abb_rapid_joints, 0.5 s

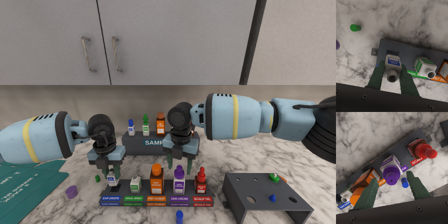R joints 138 15 -107 85 114 -82 87, 516 -42 138, 0 0 -100, -37 -93 0, 59. L joints 129 42 -101 99 -80 86 -125, 521 213 96, 1 0 -100, -1 -100 0, 30. Torso joints 422. Base. Camera 199 0 471, 94 0 -34, 0 -100 0
T_ROB_R: MoveAbsJ [138.3,14.6,-107.1,85.3,113.6,-82.1,87.2], vmax, fine, tool0;
T_ROB_R: g_MoveTo 58.7;
T_ROB_L: MoveAbsJ [129.3,41.5,-101.3,98.7,-80.2,86.2,-124.6], vmax, fine, tool0;
T_ROB_L: g_MoveTo 29.6;
Set_torso [422.3];
Set_base [0.0,0.0,0.0];

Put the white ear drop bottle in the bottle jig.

T_ROB_R: MoveAbsJ [140.5,19.8,-106.0,86.2,114.5,-85.6,83.5], vmax, fine, tool0;
T_ROB_L: MoveAbsJ [129.2,41.4,-101.4,98.6,-80.2,86.2,-124.6], vmax, fine, tool0;
T_ROB_L: g_MoveTo 25.7;
Set_base [-0.1,-0.2,0.0];
